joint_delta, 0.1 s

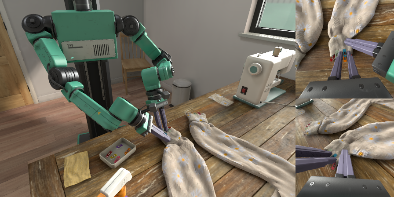R joints 41 -15 -40 35 -121 44 -47, 493 240 20, 19 72 -66, 89 -42 -19, 0. L joints 4 43 -12 113 -152 85 41, 448 243 31, 40 13 -91, 31 -95 0, 15. Torso joints 649. Camera 964 2 505, -82 27 -50, 31 95 0

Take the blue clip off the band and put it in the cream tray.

R503496501489500498497500 L498496494493488492505500
